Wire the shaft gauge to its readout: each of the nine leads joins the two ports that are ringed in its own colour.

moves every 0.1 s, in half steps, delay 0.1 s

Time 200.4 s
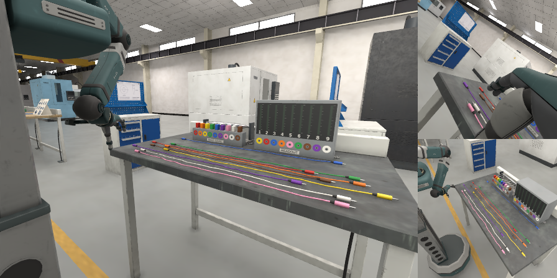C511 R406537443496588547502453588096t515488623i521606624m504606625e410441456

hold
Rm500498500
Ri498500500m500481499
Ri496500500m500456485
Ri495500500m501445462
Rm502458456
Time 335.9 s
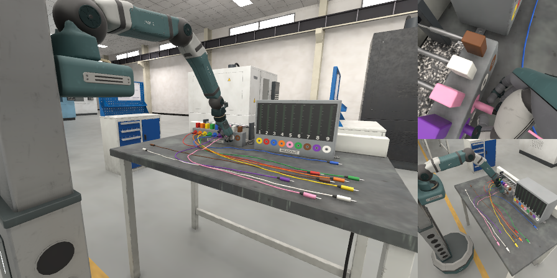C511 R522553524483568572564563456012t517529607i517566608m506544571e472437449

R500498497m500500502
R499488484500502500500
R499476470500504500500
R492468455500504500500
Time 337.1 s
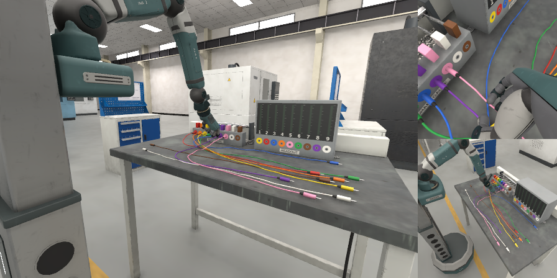C511 R499544503476569568579555473011t517528606i517566608m506544574e466413444

R424506486501468484500
R427506486501468484500
R427506486501468484500
R426506487501468484500
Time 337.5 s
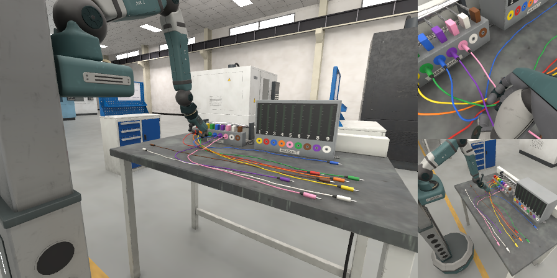C511 R483545499469572562590544494011t517528606i517566608m506544574e461411447

R426506487501468484500
R427506486501468484500
R429506487503468482500
R429506487503468482500
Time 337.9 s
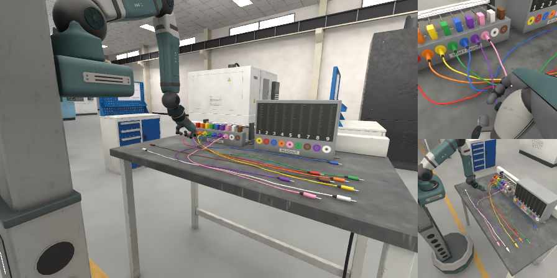C511 R467546495465576555593531517011t517528606i517566608m506544574e456411450

R429506487503468482500
R429508487503468482500
R431508486503470485500
R429510487503470485500
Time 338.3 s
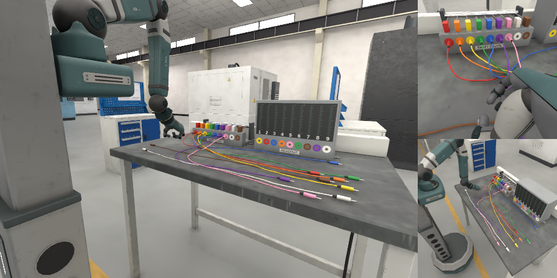C511 R452548491463580547590518540011t517528606i517566608m506544574e449414455

R427514486503468485500
R429516487505470486500
R429518487504472488500
R433520488504472491500
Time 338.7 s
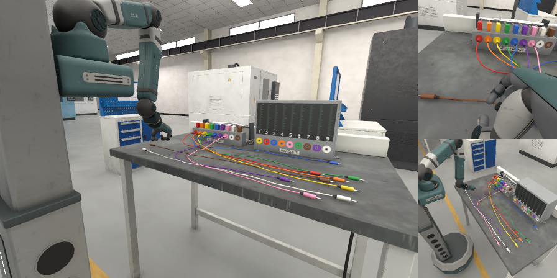C511 R437551487462583541579507560011t517528606i517566608m506544574e441420460

R438522488504476491500
R452518491502482494500
R467512494502488497500
R482504497501494498500
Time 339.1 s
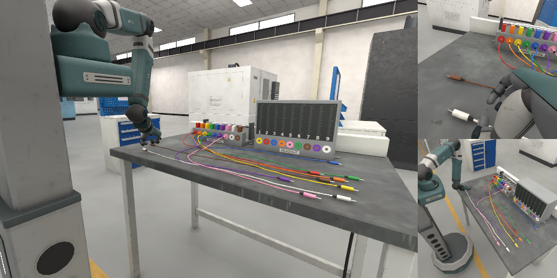C511 R425555485461585536569500572011t517528606i517566608m506544574e432426464

hold
R498500499
hold
R499502502500500500500
R488512514500496500500
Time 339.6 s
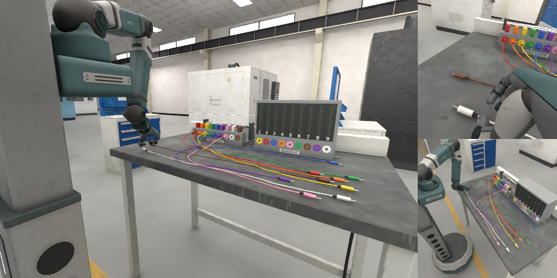C511 R424556484461585536568500574011t517528606i517566608m506544574e431428465

R480524525500494500500
R479532527500494500500
R481534523500494500500
R490530515
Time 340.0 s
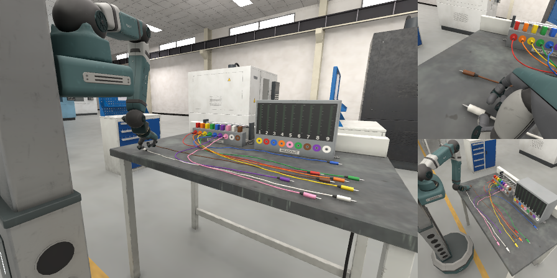C511 R420561489459585534564500577011t517528606i517566608m506544574e427432466

R497524505t501505500i501494500
R500512500
R501506498t500504500
Ri500495500
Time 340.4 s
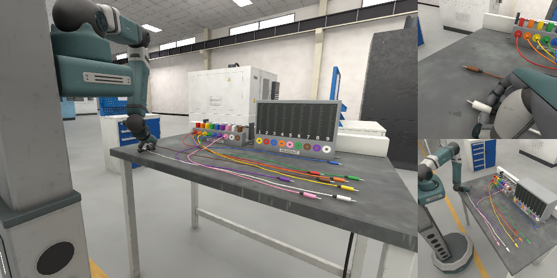C511 R419565491459585534564500577005t518532606i518561608m506544574e426436467

Rt499501500i500495500
Rt499502500
Rt499499500i500500501
Rt500502499i501498499m500500499
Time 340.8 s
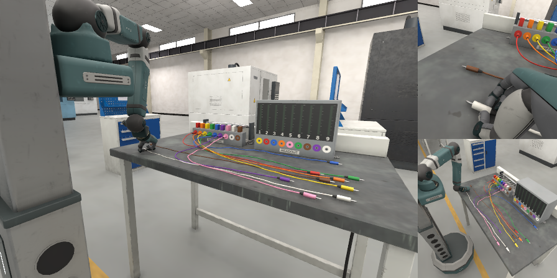C511 R419565491459585534564500577002t518533606i518557608m506544574e426436467

Rt500506497i501494497m500500497
R498504499t500509496i501492496
Rm500500497
Rt501509496i502491496m500500497
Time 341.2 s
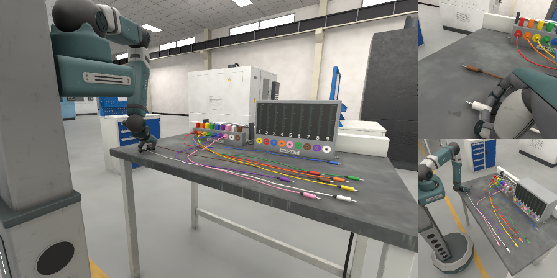C511 R419565491459585534564500577000t518535605i519556607m506544571e426436468

R498502499m500500497
R498490499m500500497
R498478499t500509496m500500497
R498476499t500506498i500494497m500500497
